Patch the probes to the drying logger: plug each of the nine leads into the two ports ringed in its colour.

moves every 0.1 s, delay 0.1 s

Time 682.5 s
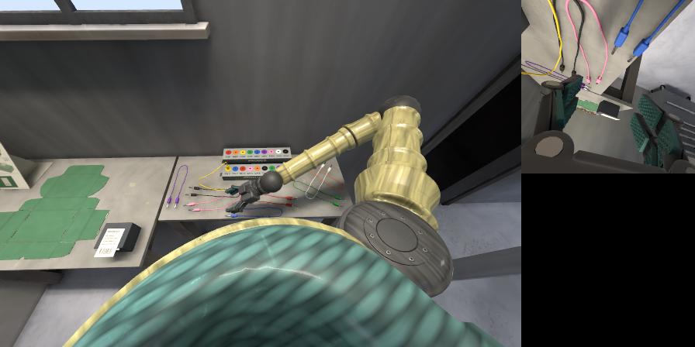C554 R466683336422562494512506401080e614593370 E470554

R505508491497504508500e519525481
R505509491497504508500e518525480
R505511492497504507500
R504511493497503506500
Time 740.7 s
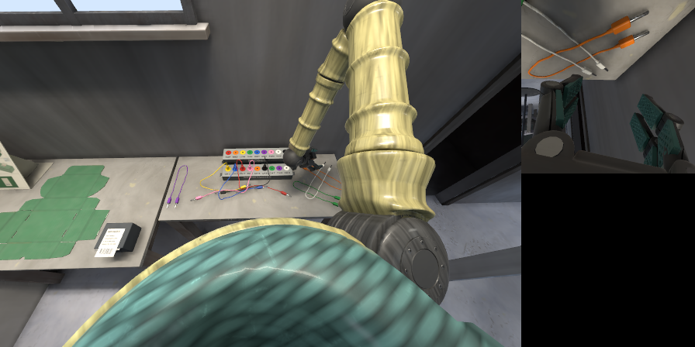C554 R574680398566559547472461588080e562529382 E470554

R525504504495486490500e474508505
R525505504495486490500e461510506
R524506504495485489500e454516508
R523506504495485489500e456522507
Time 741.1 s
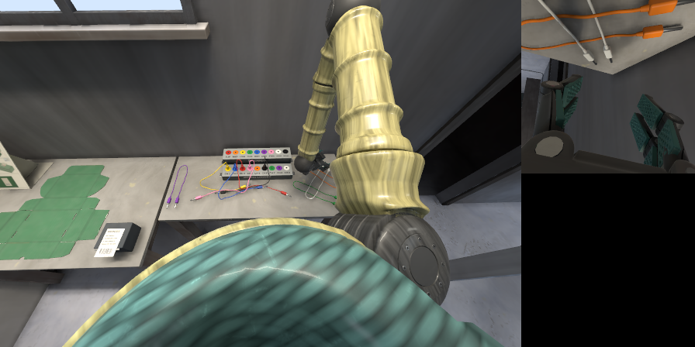C554 R585682400563553557448474581080e551532385 E470554

R523507503495486490500e467525506
R524509503495486490500e465530506
R523510504495486490500e468533506
R518512503496489492500
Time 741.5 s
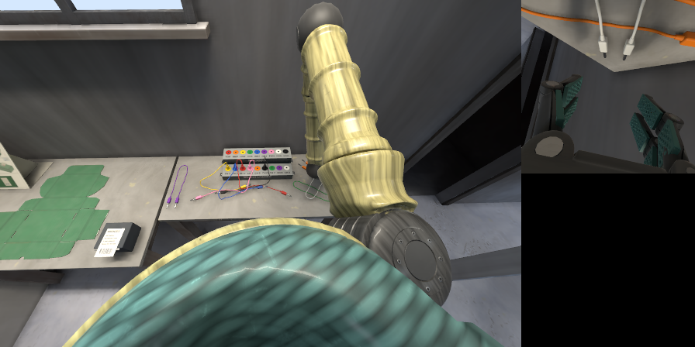C554 R596686402557549567428490569080e534543388 E470554

R513511501497493494500
R508507500
R503502500500499499500
hold
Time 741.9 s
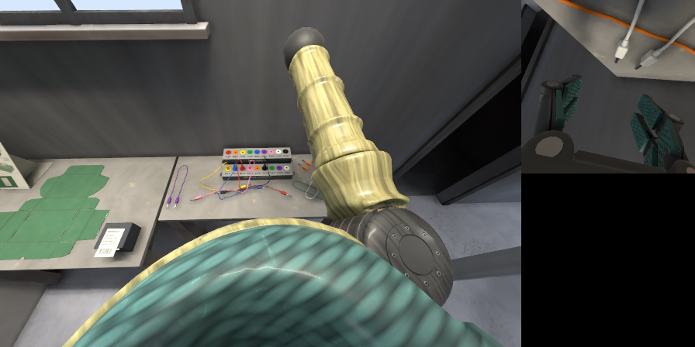C554 R602690403553547571420500560080e530553389 E470554

hold
hold
hold
R497509497500500500460
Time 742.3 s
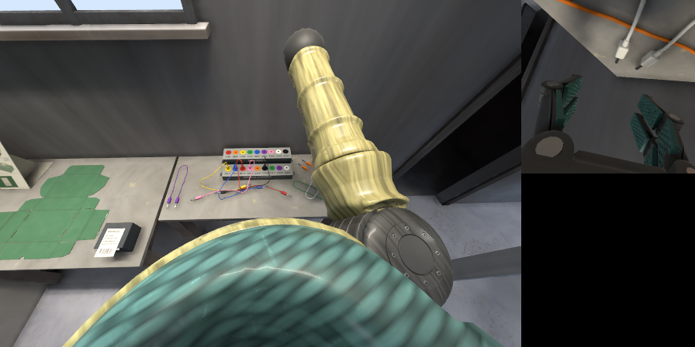C554 R602690403552547571419500559080e530554390 E470554

R495519495500499500460e500521503
R495526496500498500460e501527504
R497528497500498500500e502531503
R498523497e500524502
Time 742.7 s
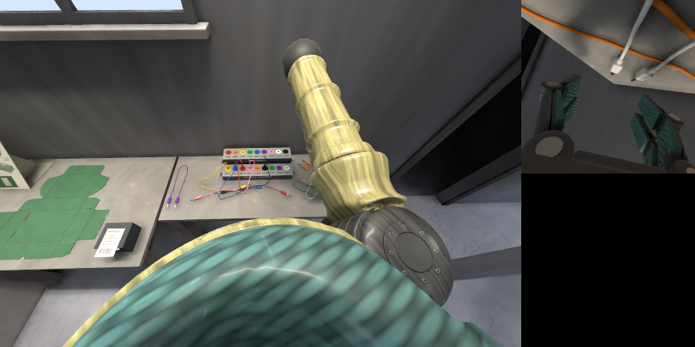C554 R601698401551547572419500558080e530562391 E470554

R499515499500499500500e502517501
R500511499
R505513498495500497463
R508515498
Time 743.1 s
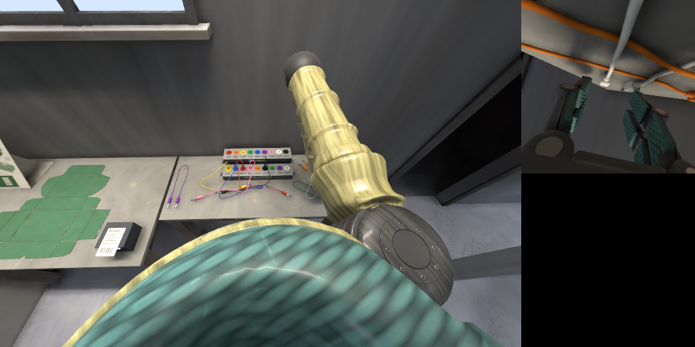C554 R599702403548545575417494556050e533568393 E470554

R512515495
R514515495493502495500
hold
R513513495
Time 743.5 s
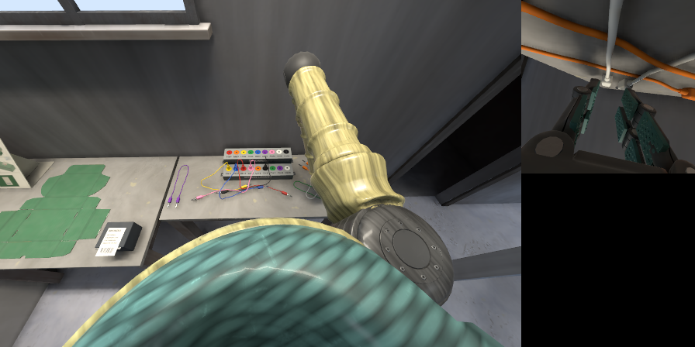C554 R598702403547544577417493555035e533568393 E470554

R513504495492502495504
R512492496493502495540e493487498
R506476500495501496540e493471497
R499463501497501498537e492459495
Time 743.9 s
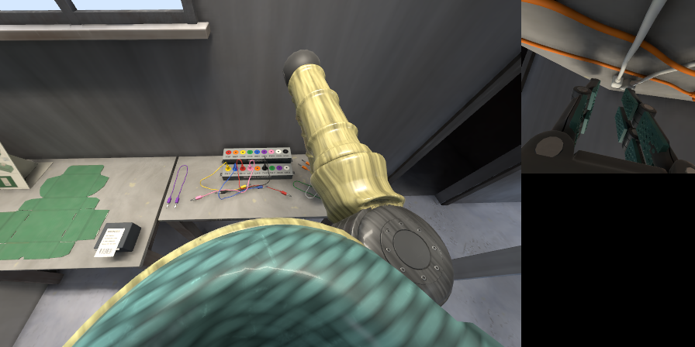C554 R600701400549546574417497556043e531565391 E470554

R496472499e493471496
R496489498e496491498
R498497501500500499500e498501499
R501502501e500501500
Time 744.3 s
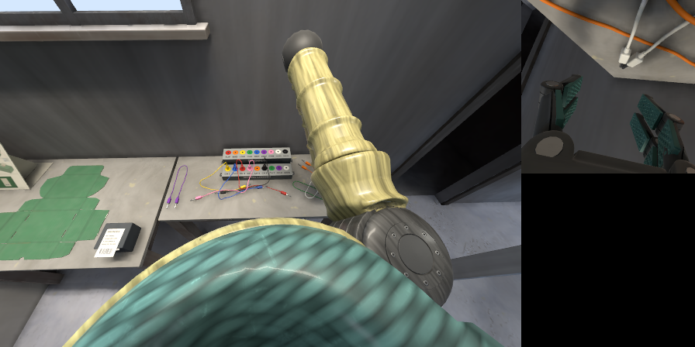C554 R600690401550547573418500557080e530555390 E470554

R502501500
R501499498
hold
hold
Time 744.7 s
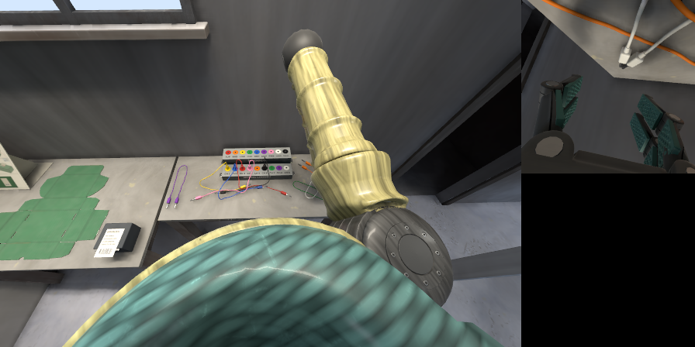C554 R600691401550547573418500557080e529554389 E470554

hold
hold
hold
R500499499500500500460
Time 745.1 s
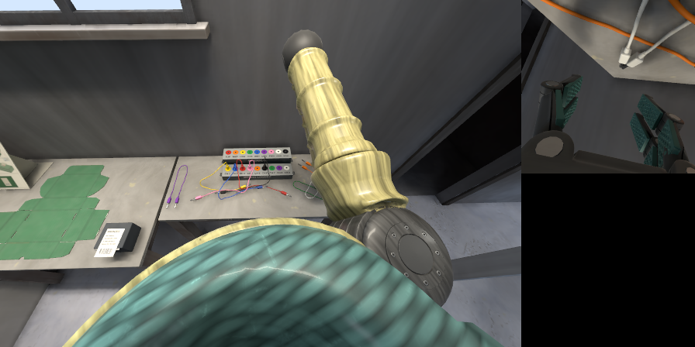C554 R600691401550547573418500557080e529555389 E470554

R500499500500500500460
R500500500500500500460
R500500500500500500461
hold
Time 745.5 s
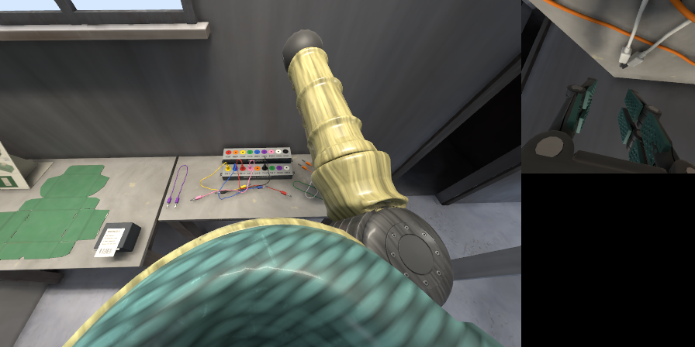C554 R600691401550547573418500557037e529554390 E470554

hold
R497504498500499500500
R494513495500497500500
R492521493500494500500e499529503
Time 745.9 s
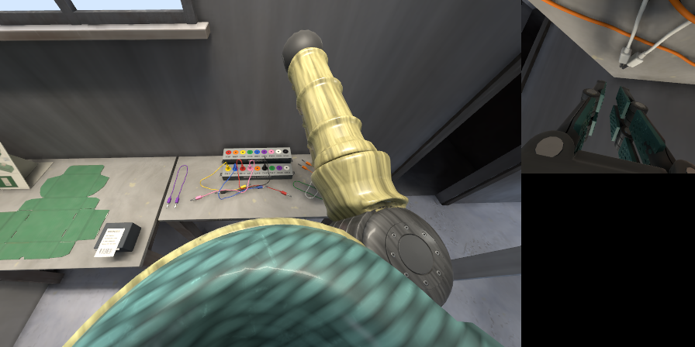C554 R600691401550547573417500556019e529555390 E470554

R493527493500493500500e501533504
R495526495500494500500e502531503
R497519497500495500500
R498512499
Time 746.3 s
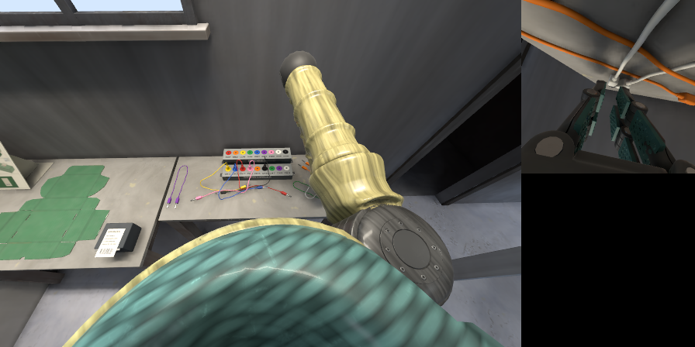C554 R597702398544547577413500549019e529569391 E470554

R499505499
R500501499
R500501500500500500481
hold
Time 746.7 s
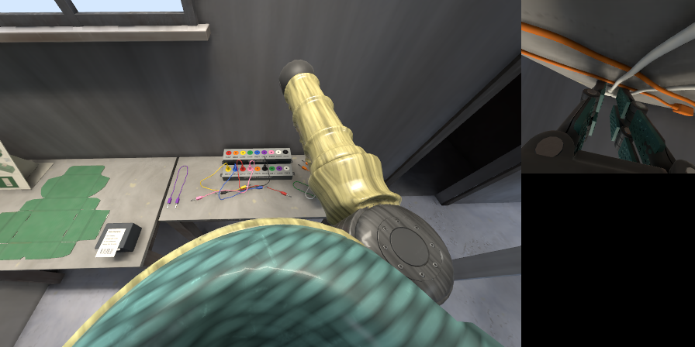C554 R597706398542547578412500547019e529573391 E470554

R499501500
hold
R504500498
R511498494
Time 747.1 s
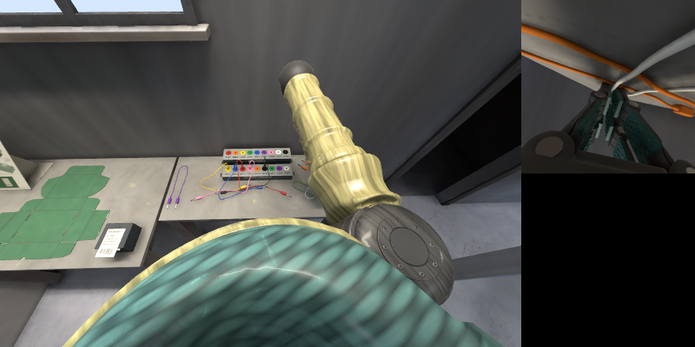C554 R597706398542546578412500547005e528574391 E470554

R514498493
R508500496
R502501498500500500520
hold
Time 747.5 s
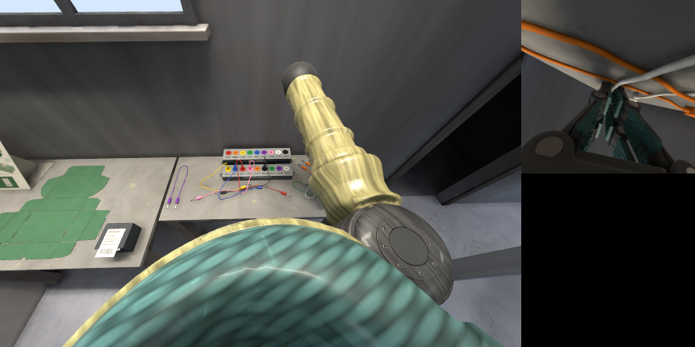C554 R601706396541547578412500547005e530575391 E470554

hold
hold
hold
hold
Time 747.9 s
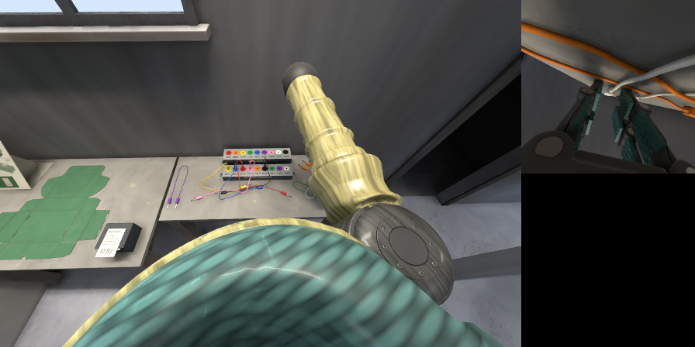C554 R601706396541547578412500547026e531575392 E470554

R502500504
R506500512e507496500
R507501513e507495501
R503503507e505501500
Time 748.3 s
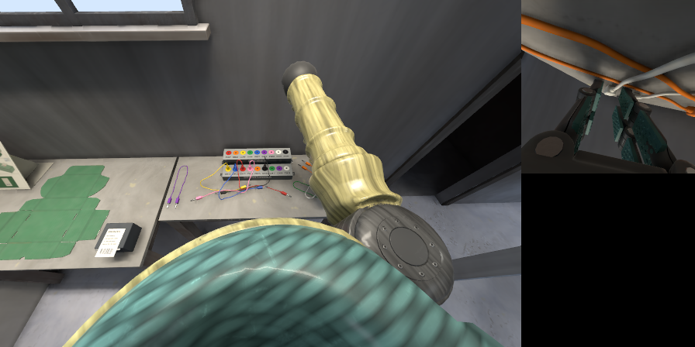C554 R602704398542547578412500547026e532573392 E470554

R501504504e503504500
hold
hold
hold
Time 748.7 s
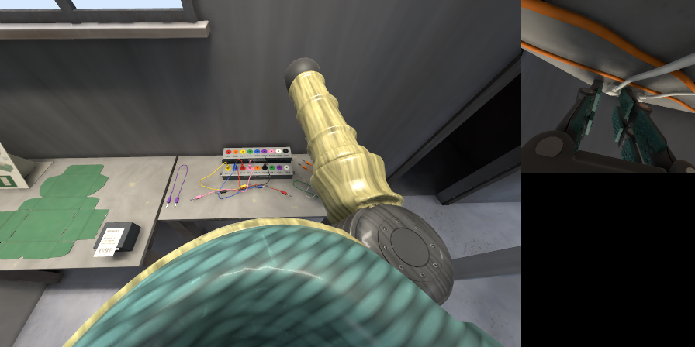C554 R603704400542546578412500547026e533572392 E470554

R499503500499500501490
R499503500499500501490
R499503501500499501479
hold
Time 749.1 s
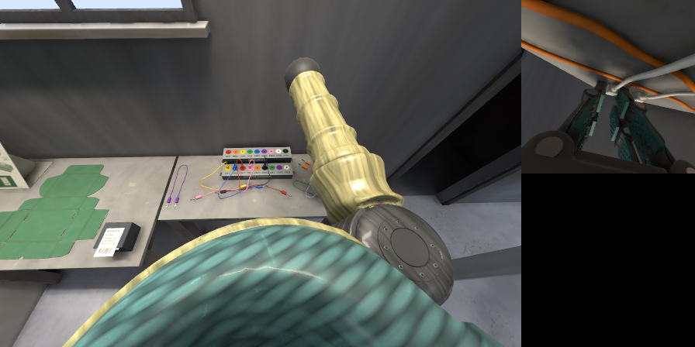C554 R603704400542547578412501547017e533572392 E470554

hold
hold
R497497501499501502500
R495485500497503505500
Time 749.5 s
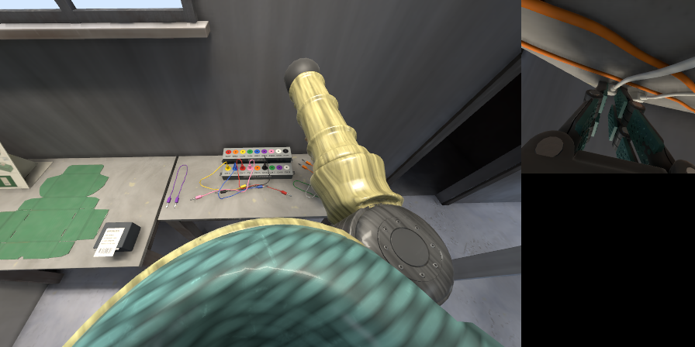C554 R603704400541547578412500547013e533572392 E470554

R493474499495505508500e507449497
R489471497493506511500e513438494
R485474495492508514500e516436490
R483478495491508515500e517438487
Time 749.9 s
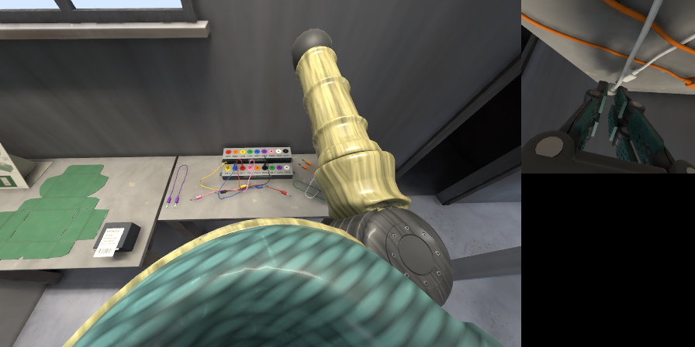C554 R599694399540559571416492554013e536554390 E470554

R481481496490508514500e518442484
R479483495490508514500e518446483
R478484494491509514500e520452482
R478486494491508514500e525456481
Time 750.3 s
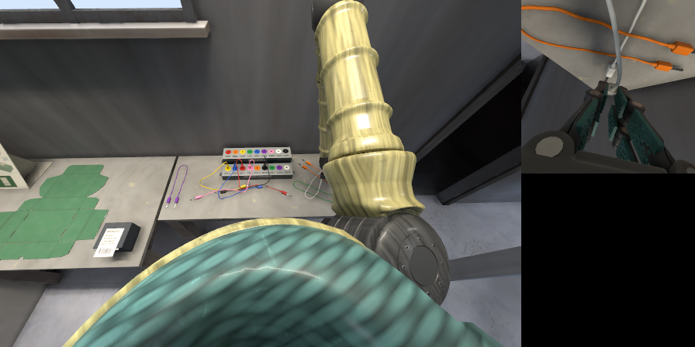C554 R591686397534575557426483566013e543529384 E470554

R478488494491508514500e527461480
R477489494491508514500
R477489494491508514500
R477490494491508515500
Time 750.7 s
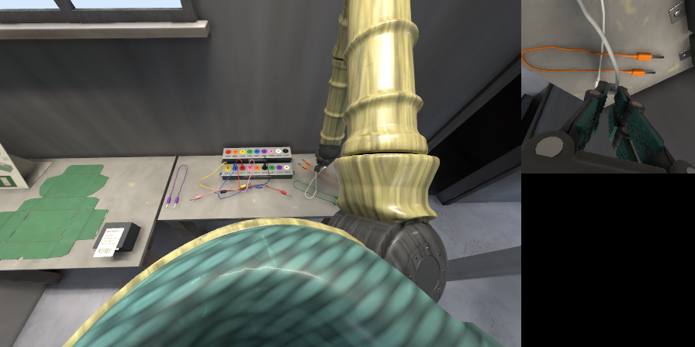C554 R581681394523588542439479577013e553512375 E470554

R476491494491509515500
R476492495491509514500
R475492496491508514500
R475492497491508515500
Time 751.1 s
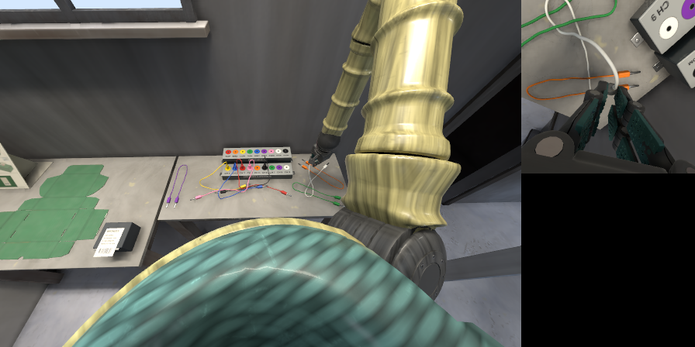C554 R571677392508596528455478587013e565502368 E470554

R475493498491508515500
R475494499491508514500
R475496501491508514500
R474498504491508515500
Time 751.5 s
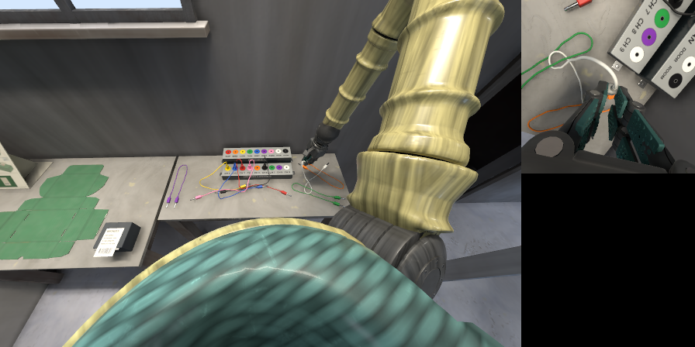C554 R560674391489598515470482594013e578499362 E470554

R475500507491508515500
R477503512491508514500
R478508515491509515500e529527505
R480513515492509515500e531533507
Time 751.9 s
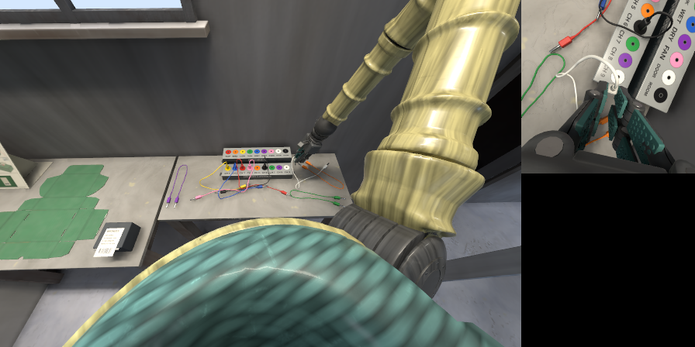C554 R549675395470595504485491599013e590505361 E470554

R484516512493508513500e531536507
R490518507494506510500e528534505
R496515504497504506500
R498508501499502503500
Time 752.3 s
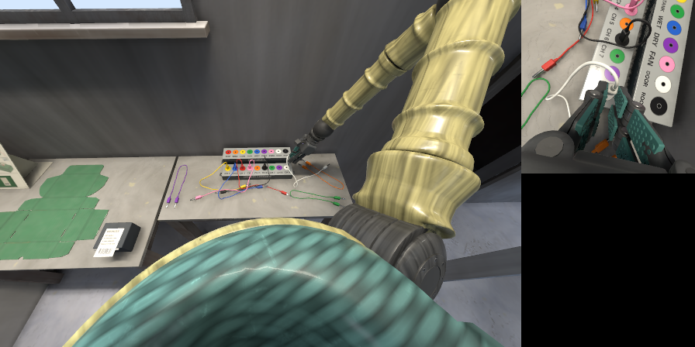C554 R543682399454589498497500600013e601519364 E470554

hold
hold
hold
hold
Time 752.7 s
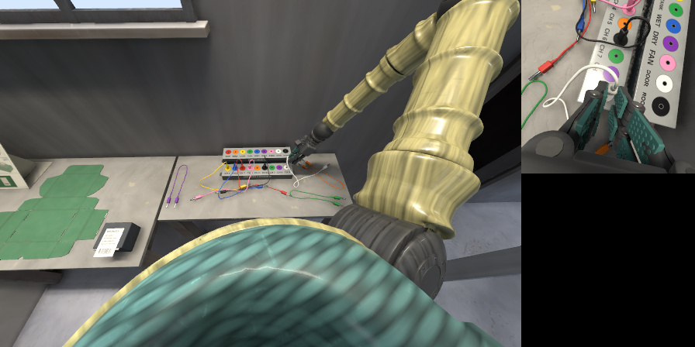C554 R543683400452588499498500600013e605522364 E470554

R500505500500500499500
R499510500
R499512500501500499500
R499511500
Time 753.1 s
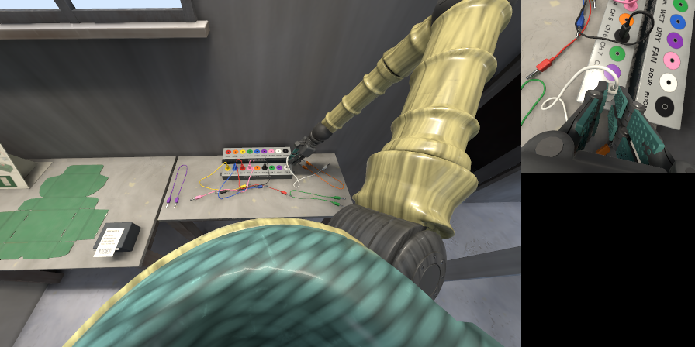C554 R543686400453588499498500600013e604524365 E470554

hold
R500501500
hold
hold
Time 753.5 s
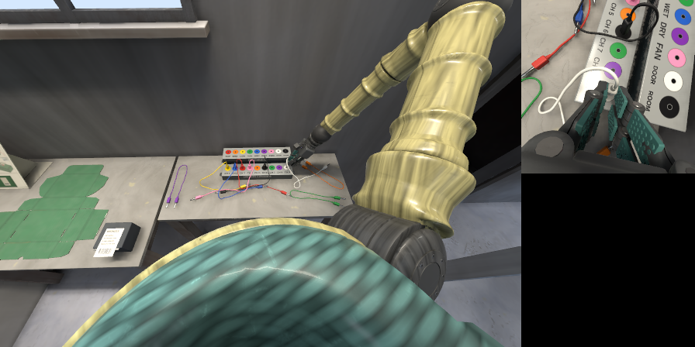C554 R543688400454589499497500600013e605527366 E470554

R499500500500500494500
R499501500501500488500
R498502500501500484500
R498502499501500484500
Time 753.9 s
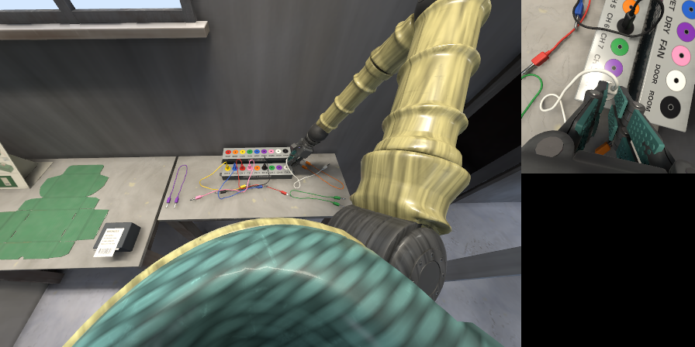C554 R542689400463593499497499600013e595523369 E470554

R500508499500501489500
R501515500
R502523500500500498500
R501522501
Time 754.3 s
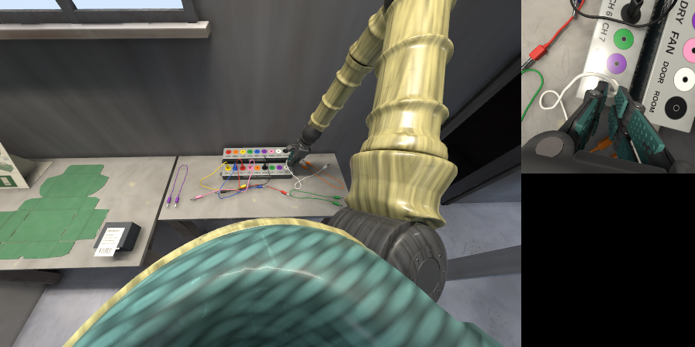C554 R542691400474596500498499600014e579519375 E470554

R500514500
hold
hold
R500504501
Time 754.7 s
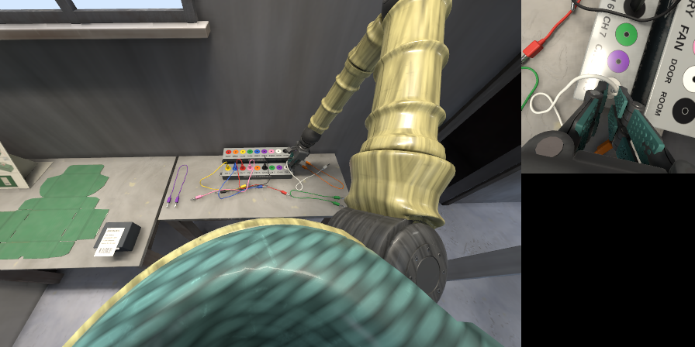C554 R543694400473596500497499600013e580522376 E470554

R500501501500500498510
R499500500
hold
hold
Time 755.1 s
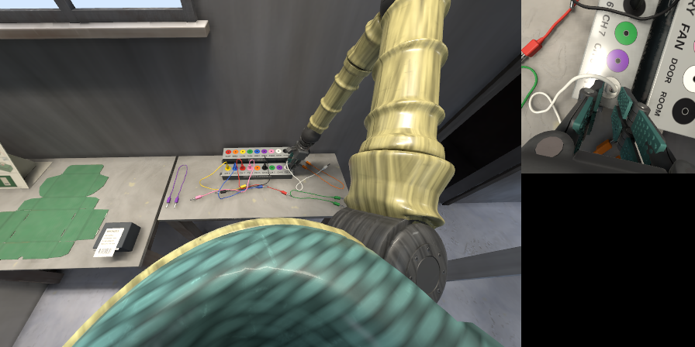C554 R542694400474597500497499600023e579522375 E470554

R500498499500500500505
R498495500
R496493500
hold
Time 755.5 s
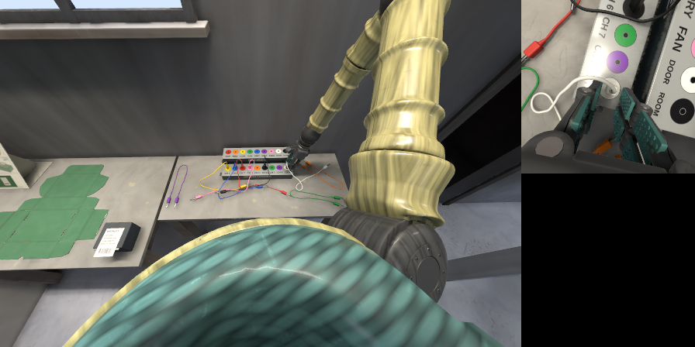C554 R542693400474597500497499600028e578521375 E470554

R499498499
hold
hold
hold
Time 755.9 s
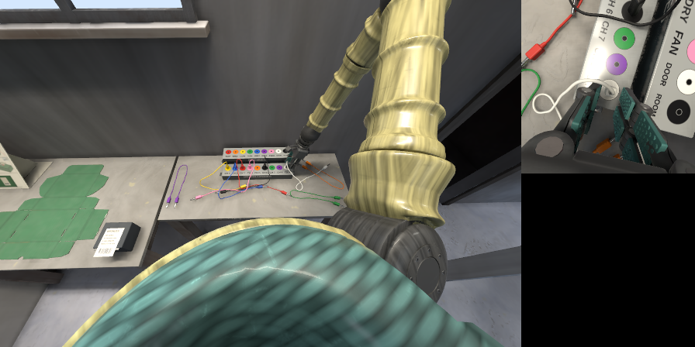C554 R542692400475597500497499600028e577520375 E470554

R501499500
R509496500
R518491500
R519477499
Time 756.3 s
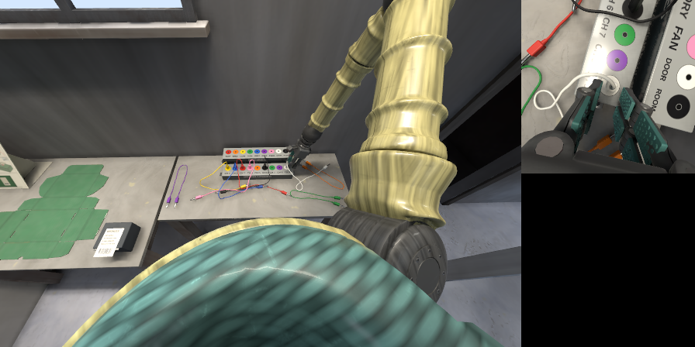C554 R545691400475597500497499600028e579519374 E470554

R515465499500501499500e494466483
R512467494499501494500e470464488
R512477487498502489540
R516484481498503485540
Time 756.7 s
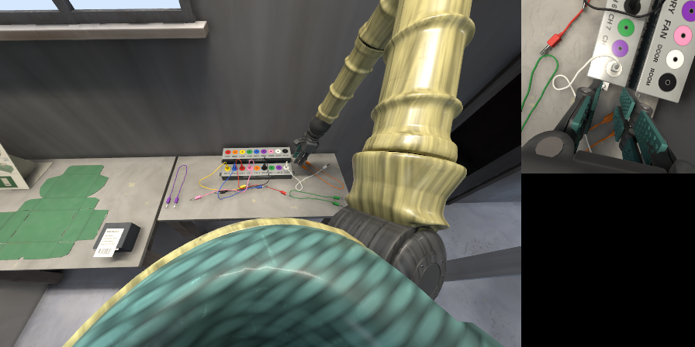C554 R551679398479598500498500600028e575507368 E470554

R521489476497504483540
R524493474497504482531
R525497475497504482500
R524499475497504481500
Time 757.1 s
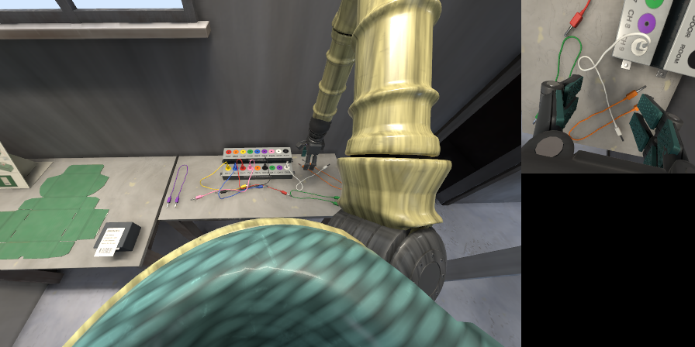C554 R561674389503600497505503600080e551499368 E470554

R522499474497504481500
R521500473497504481500
R521502474497504482500
R522504475497504482500
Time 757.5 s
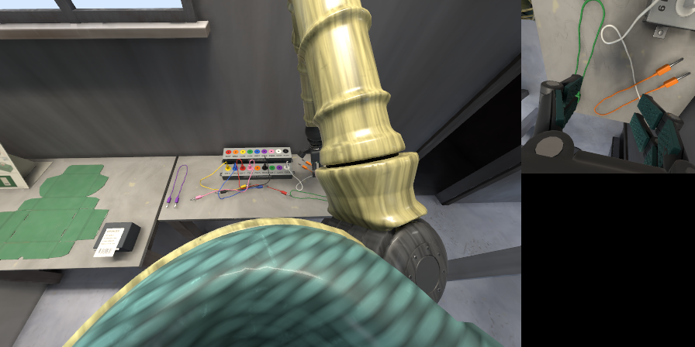C554 R571674378529595492512505599080e520504369 E470554

R522505475497503482500
R521505475497503482500e424556494
R521506474497504481500e427565492
R520508475497504481500e433571489
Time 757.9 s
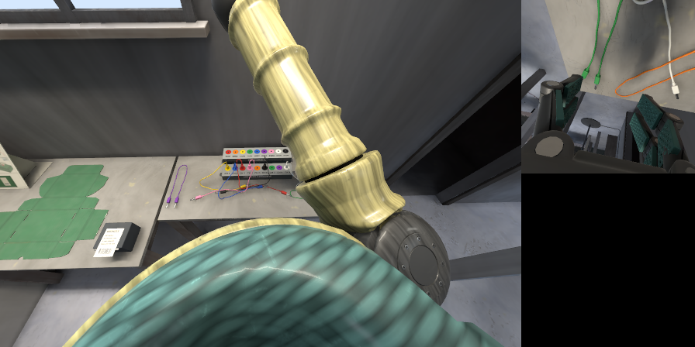C554 R580676367551585486519505598080e489522368 E470554

R521509475497504482500e440575486
R520511476497504482500e445581481
R519513476497504482500e449587476
R518515477497504482500e458588474
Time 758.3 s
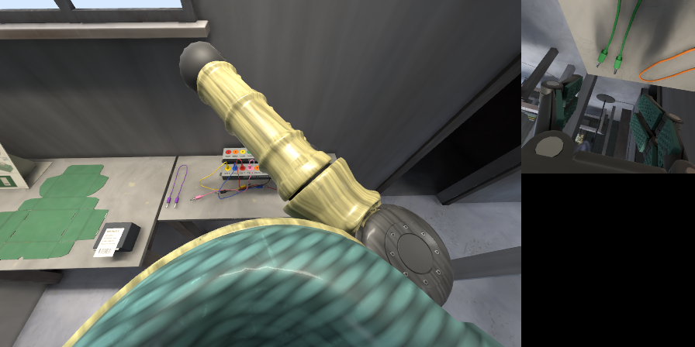C554 R589680357570568478526504596080e465553363 E470554

R517517478497503483500e470582474
R514519483498502486500e481567478
R510517489499502490500e489552482
R504510495499501494500e493529488
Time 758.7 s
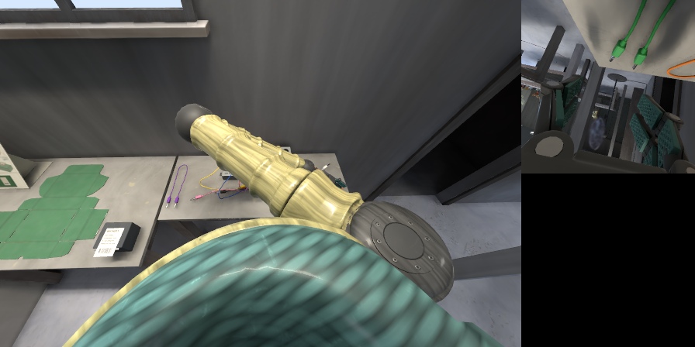C554 R596688348582550473531500595080e452587353 E470554

R501504497e498511496
Re500501500
hold
R500501500500500500460
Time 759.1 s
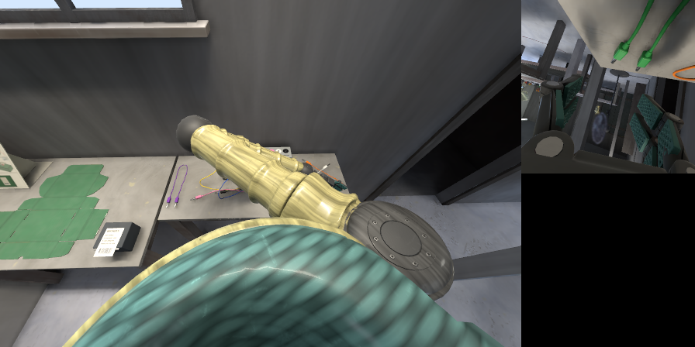C554 R597689348584546472532500595080e450594350 E470554

R498509500500502500460
R496518501500505500460
R497525501500506500464
R498528500500506500500e509521503
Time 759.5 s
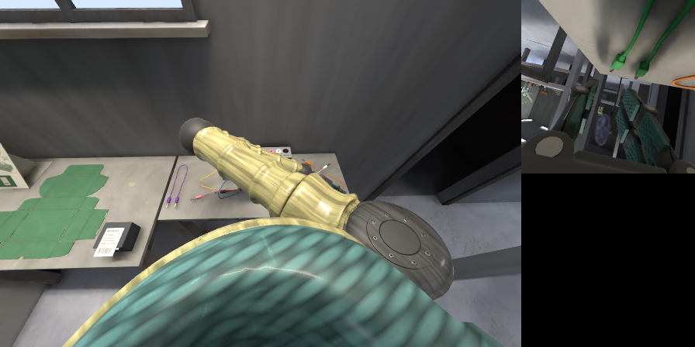C554 R596695348583546468536500593034e451596351 E470554

R499522500500505500500e507517502
R499514500500503501500e505510502
R499508500e503504502
R500505500e502501502
